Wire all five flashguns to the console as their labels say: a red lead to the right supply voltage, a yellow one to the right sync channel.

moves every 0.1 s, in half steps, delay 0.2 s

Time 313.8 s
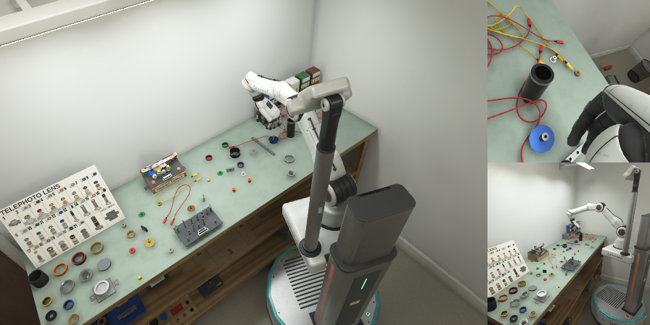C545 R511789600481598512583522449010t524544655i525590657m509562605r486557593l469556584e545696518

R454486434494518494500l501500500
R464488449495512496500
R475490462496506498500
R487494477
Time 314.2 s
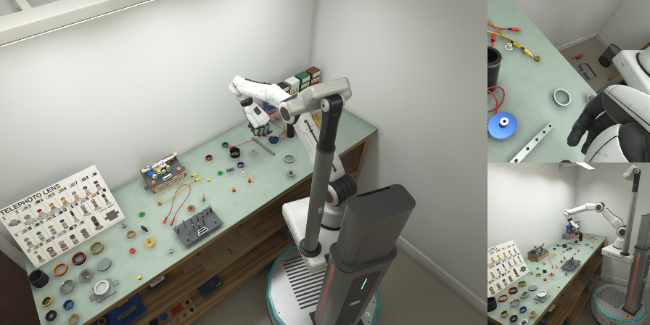C545 R502787587488599511577517439010t524544655i525590657m509562605r486557594l470556584e540695514

R499496491497502499500
hold
R502500499498500501500
hold
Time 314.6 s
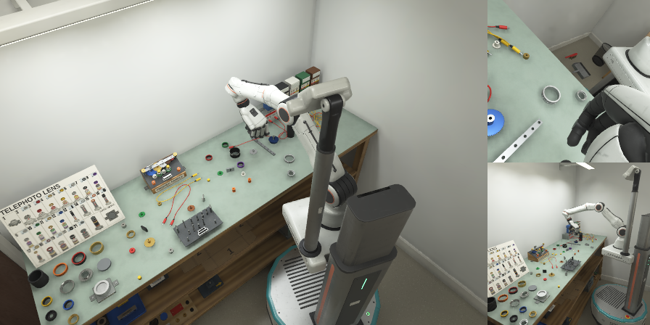C545 R501786585488599510577515438010t524544655i525590657m509562605r486557594l470556584e539695514

B498506500
B494517500
B489529499
B485539499
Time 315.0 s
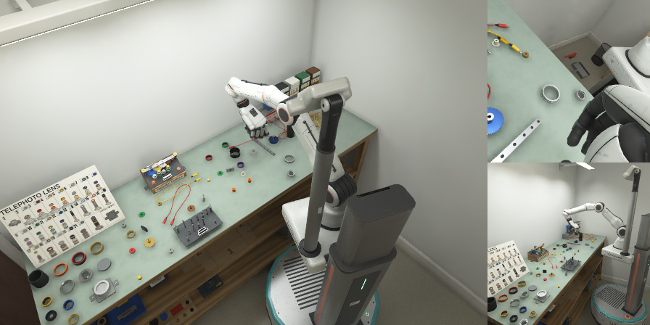C545 R497787582487599510577516438010t524544655i525590657m509562605r486557594l470556584e536695512

B482548499
B479554499
B478558499
R502498499 B478558499
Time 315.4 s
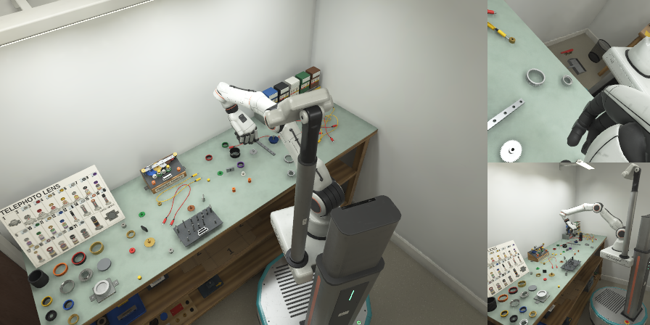C545 R481787571488599510576516437010t524544655i525590657m509562605r486557594l470556584e519695499

B479557499
B480553499
B483547499
B486537499
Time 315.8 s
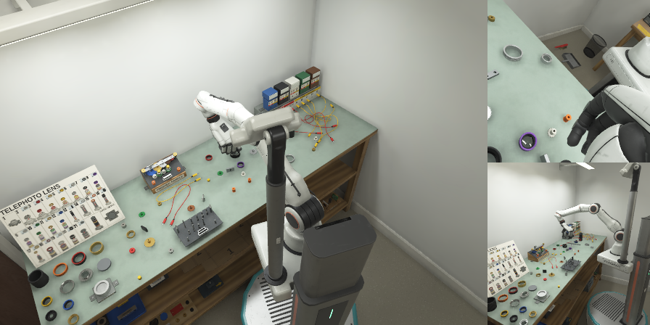C545 R459787555488599510576516437010t524544655i525590657m509562605r486557594l470556584e497695483

B490526499
B494515500
hold
hold
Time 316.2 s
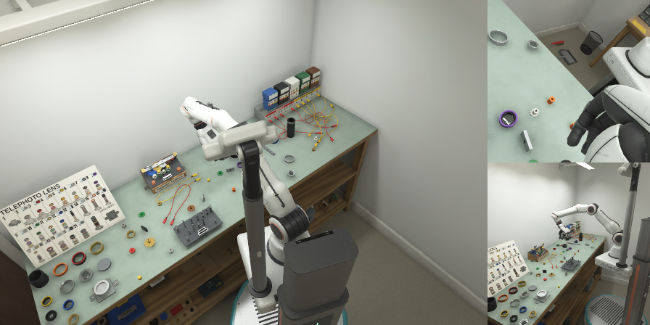C545 R449787547488599510576516437010t524544655i525590657m509562605r486557594l470556584e487695476

hold
hold
hold
hold
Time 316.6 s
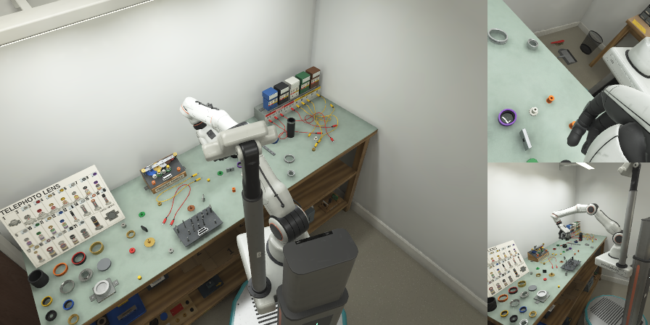C545 R449787548488599510576516437010t524544655i525590657m509562605r486557594l470556584e487695476

hold
R501516497
R501536497
R498554497
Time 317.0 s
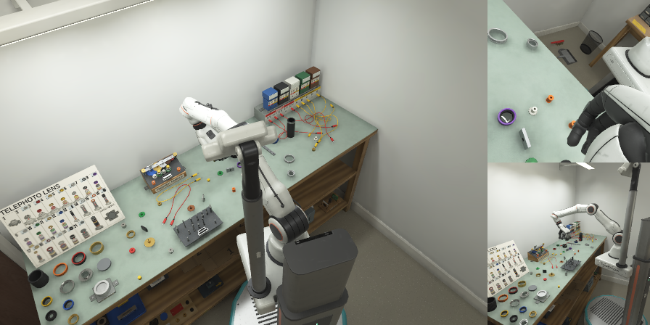C545 R449789547488599510576516437010t524544655i525590657m509562605r486557594l470556584e486696476

R497562495
R497566495502498499500
R498560497
R497548495
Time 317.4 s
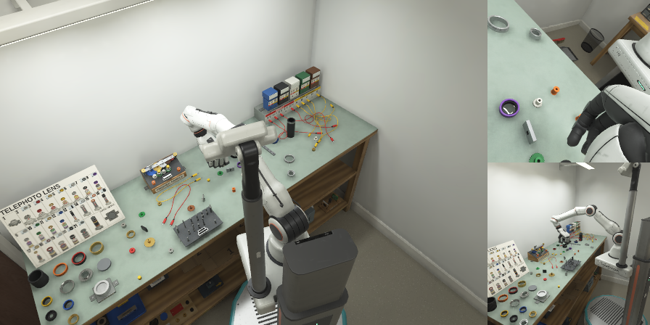C545 R448804547489599510577515438010t524544655i525590657m509562605r486557594l470556584e484700478

R499534496
R501516497
hold
hold
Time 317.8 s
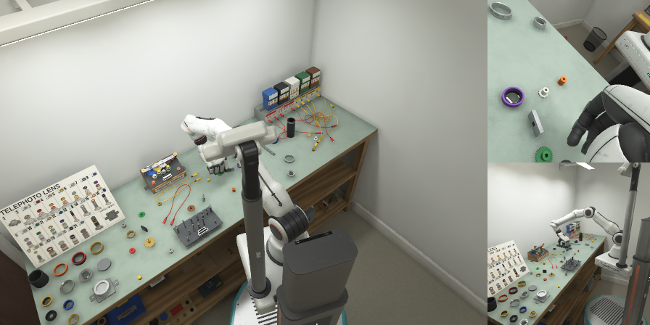C545 R447810547489599510577515438010t524544655i525590657m509562605r486557594l470556584e482702479

R503498498
R506502501
R512516511
R519532521
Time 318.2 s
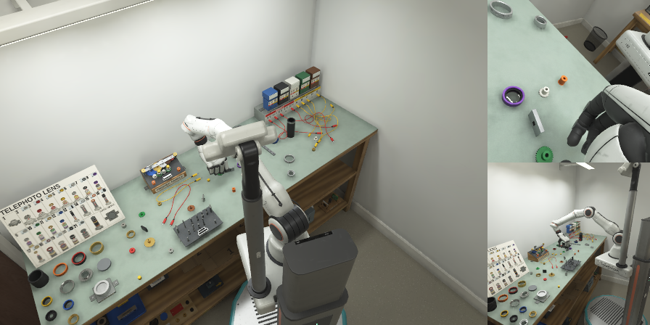C545 R448811547489599511577515438010t524544655i525590657m509562605r486557594l470556584e482702480

R515540516
R508534504
R503526498
R502520499
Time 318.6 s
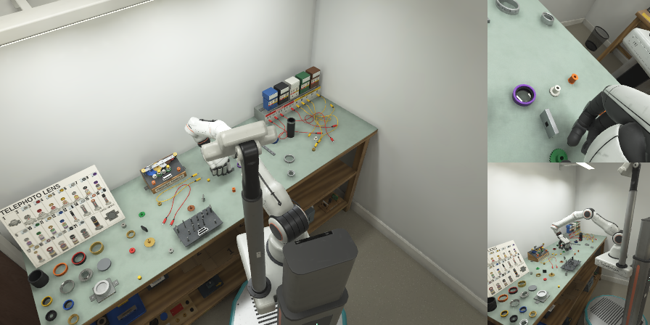C545 R450818550489599510577515438010t524544655i525590657m509562605r486557594l470556584e482707483

R502514499
R502508499
R503502498
hold
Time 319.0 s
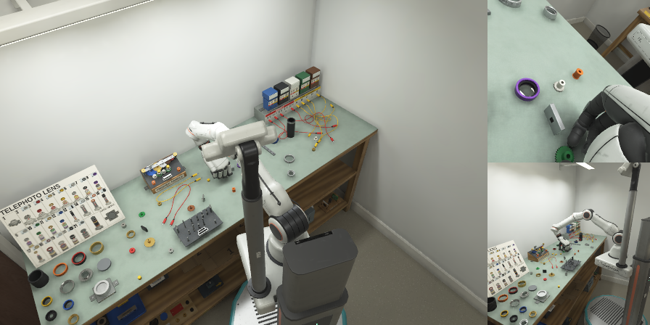C545 R450822550489599510577515438010t524544655i525590657m509562605r486557594l470556584e482708484

R502498499
Rt500503500i500497500
Rt500505500i500495500
Ri500495500
Rt501503500i501494500
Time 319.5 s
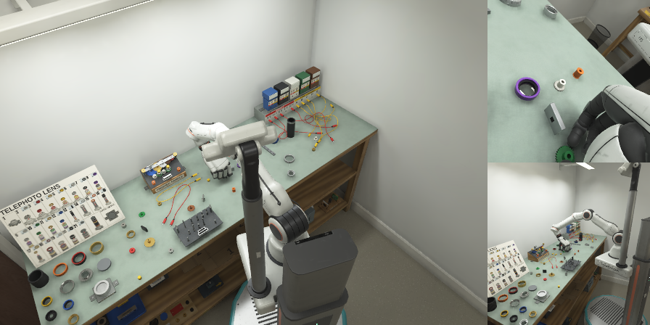C545 R450822550489599510577515438008t524546655i525588657m509562605r486557594l470556584e482708484

Rt501499499i501498499
Rt501501498i501497497m500500497r500500497l500500498
Rt500502498i500497497m500499495r500500496l501500496
Rt500504499i500496499r500500496
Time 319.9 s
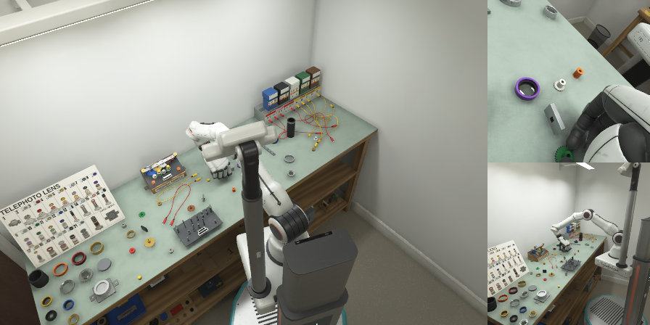C545 R450822550489599510577515438005t525547655i526585657m509562605r486557593l470556584e482708484

Rm500500495r500500496l501501496
Rm500500495r500500496l500501496
Rm500500496r500501496
Rm500500496r500501496l500501497
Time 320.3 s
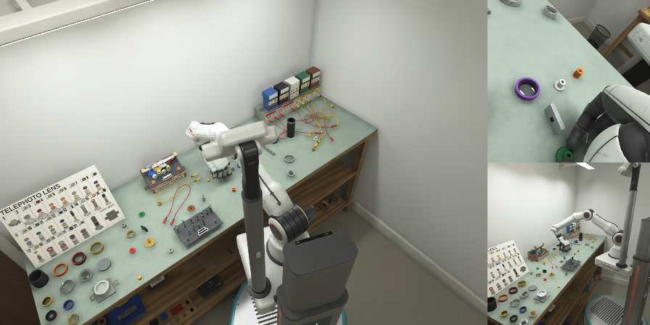C545 R450822550489599510577515438003t525548654i525584657m509561599r486557588l470556579e482708484

hold
R502498499m500501497r499501498l500501498
R502490499
R502480496i501496498m500501498r499502498l500501499
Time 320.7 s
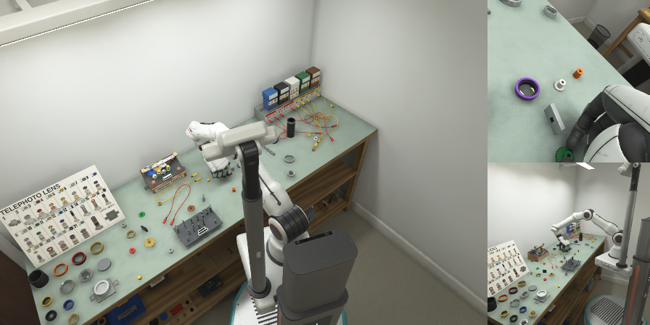C545 R450822550489599510577515438004t525548654i525584657m509562594r486558583l470558575e482708484

R502472489t500503499i501497499m500501499
R505468478r500502499
R506476470t500502501i500497501m499499514r500498512l501497510
Rt500503502
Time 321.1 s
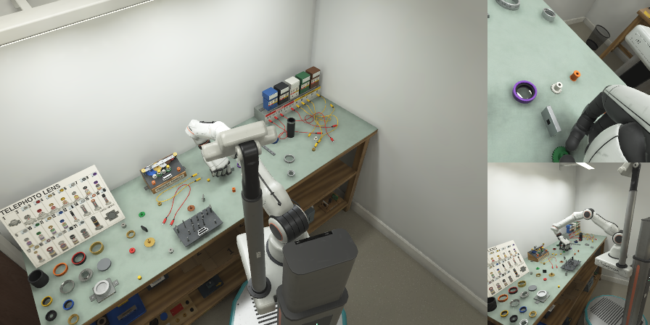C545 R450818548489599511577516438000t525551653i526580655m509563591r486560582l469559574e483704481

Rt500503501i500496501
R500498500t499504500i500496500
Rt499504500i500496500
Rt500499500i500502500
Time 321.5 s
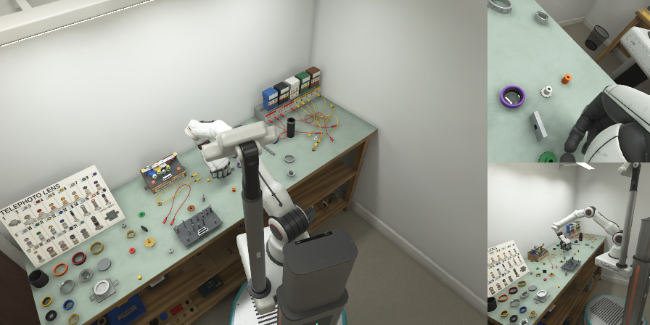C545 R450816545489599511577515438000t525555655i526577657m509561605r486557593l470556584e483702480

Rt500493500i499508499
Rt500486502i498513499
Rt500490500
Ri499506500
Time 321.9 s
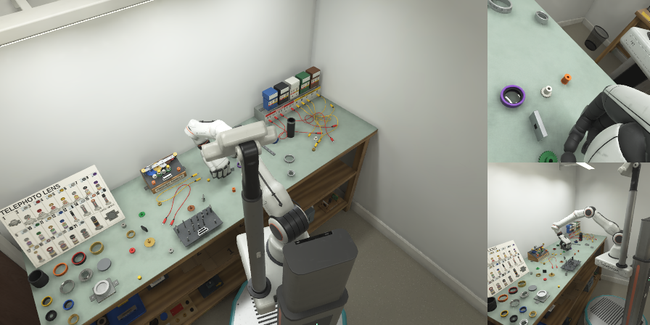C545 R450816545489599510577515438002t524549655i526584656m509562605r486557593l470556584e483702480

Ri500502500
hold
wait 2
R503492498
R503484498
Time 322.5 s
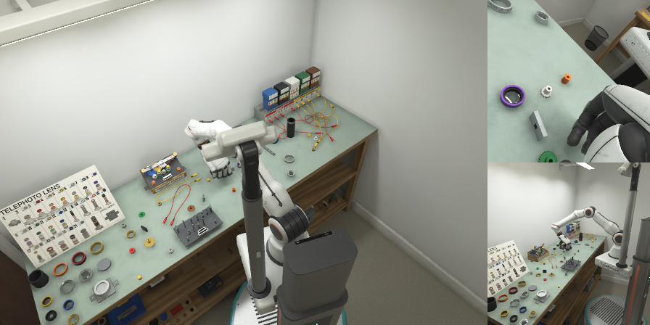C545 R450816545489599510577515438010t524544655i525590656m509562605r486557593l470556584e483702480

R503474501
R503468501
R502450499
R502430499
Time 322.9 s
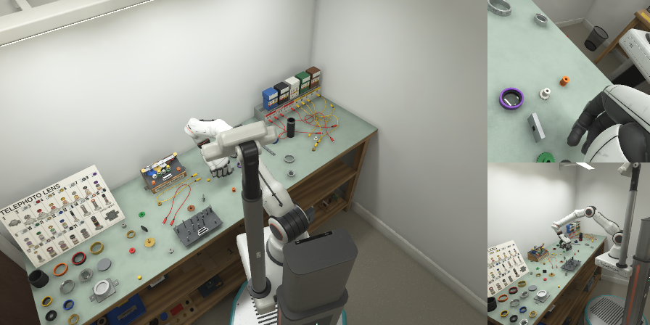C545 R450811545489599511577516438010t524544655i525590656m509562605r486557594l470556584e484700479

R502442499
R503476498
hold
hold
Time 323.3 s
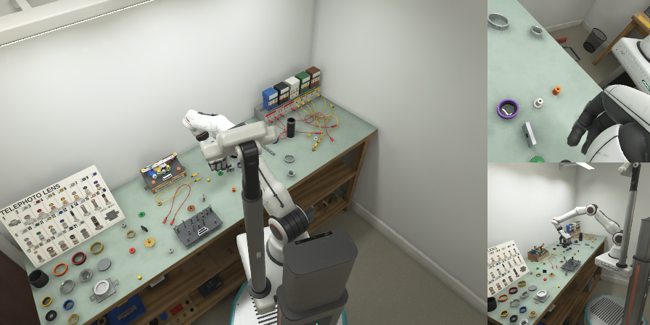C545 R450801545488599511577516438010t524544655i525590656m509562605r486557594l470556584e486696476

hold
hold
R501518504497500495500t500496500i499503500
R500538512493500493500t499491501i498509500
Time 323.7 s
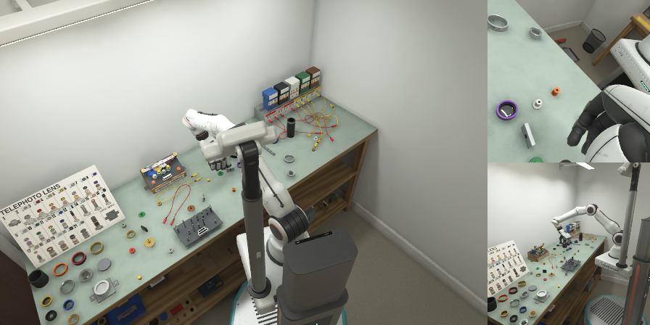C545 R450801545489599510577515438011t524544655i525590656m509562605r486557594l470556584e486697476

R500548514492500491500i499508500
R499544513492500491500t500495500
R498544511491500489500
R499544513492500491500
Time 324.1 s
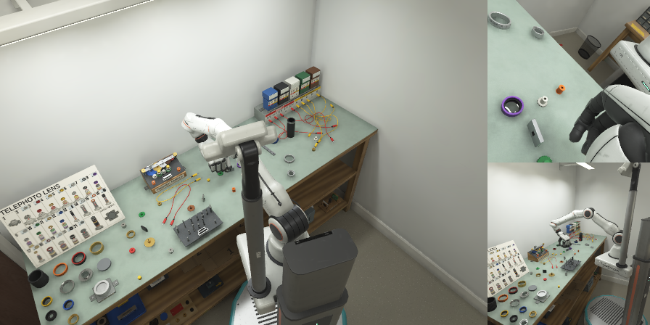C545 R450810548496600504577506437023t523535655i524598656m508562605r486557594l470556584e481709483

R501540509497500495500
R504536502
R502528499
R502522499
